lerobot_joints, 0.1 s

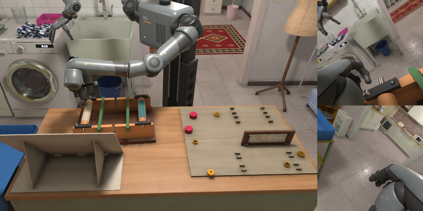R joints 50 135 -72 114 -78 33 -155, 424 -510 224, 0 0 -100, 91 -42 0, 96, tips 17 -13 122, 29 106 123, 6 107 125, -18 107 121. L joints 65 13 -36 52 87 -93 -78, 604 -29 97, -5 -4 -100, 48 87 -6, 25, tips 17 -18 108, 27 -75 109, 6 -44 75, -13 -40 66. Torso joints 702. Base. Camera 1098 958 839, -58 -55 -60, -69 72 1
{"right_j1.pos": 50.1, "right_j2.pos": 135.3, "right_j3.pos": -72.4, "right_j4.pos": 113.9, "right_j5.pos": -78.3, "right_j6.pos": 33.1, "right_j7.pos": -154.6, "right_grip.pos": 100, "right_thumb_x.pos": 16.9, "right_thumb_y.pos": -12.7, "right_thumb_z.pos": 121.9, "right_index_x.pos": 29.1, "right_index_y.pos": 106.0, "right_index_z.pos": 123.5, "right_middle_x.pos": 5.6, "right_middle_y.pos": 107.0, "right_middle_z.pos": 124.6, "right_ring_x.pos": -18.0, "right_ring_y.pos": 106.8, "right_ring_z.pos": 121.1, "left_j1.pos": 64.5, "left_j2.pos": 12.6, "left_j3.pos": -35.8, "left_j4.pos": 52.1, "left_j5.pos": 86.6, "left_j6.pos": -93.5, "left_j7.pos": -77.5, "left_grip.pos": 26, "left_thumb_x.pos": 16.8, "left_thumb_y.pos": -17.9, "left_thumb_z.pos": 107.9, "left_index_x.pos": 26.5, "left_index_y.pos": -74.9, "left_index_z.pos": 108.9, "left_middle_x.pos": 5.6, "left_middle_y.pos": -43.6, "left_middle_z.pos": 74.7, "left_ring_x.pos": -13.1, "left_ring_y.pos": -40.2, "left_ring_z.pos": 66.5, "t1.pos": 702.4, "forward.pos": 0.0, "left.pos": 0.0, "turn_left.pos": 0.0}

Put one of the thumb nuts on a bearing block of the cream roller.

{"right_j1.pos": 50.1, "right_j2.pos": 135.4, "right_j3.pos": -72.4, "right_j4.pos": 114.0, "right_j5.pos": -78.3, "right_j6.pos": 33.1, "right_j7.pos": -154.6, "right_grip.pos": 100, "right_thumb_x.pos": 16.8, "right_thumb_y.pos": -12.7, "right_thumb_z.pos": 121.9, "right_index_x.pos": 29.1, "right_index_y.pos": 105.9, "right_index_z.pos": 123.5, "right_middle_x.pos": 5.6, "right_middle_y.pos": 107.0, "right_middle_z.pos": 124.6, "right_ring_x.pos": -18.0, "right_ring_y.pos": 106.8, "right_ring_z.pos": 121.1, "left_j1.pos": 64.1, "left_j2.pos": 13.8, "left_j3.pos": -35.2, "left_j4.pos": 54.7, "left_j5.pos": 86.9, "left_j6.pos": -94.4, "left_j7.pos": -75.8, "left_grip.pos": 26, "left_thumb_x.pos": 16.9, "left_thumb_y.pos": -17.1, "left_thumb_z.pos": 108.3, "left_index_x.pos": 26.2, "left_index_y.pos": -75.0, "left_index_z.pos": 108.8, "left_middle_x.pos": 5.6, "left_middle_y.pos": -43.5, "left_middle_z.pos": 74.5, "left_ring_x.pos": -13.1, "left_ring_y.pos": -40.2, "left_ring_z.pos": 66.7, "t1.pos": 702.4, "forward.pos": 0.0, "left.pos": 0.0, "turn_left.pos": 0.0}
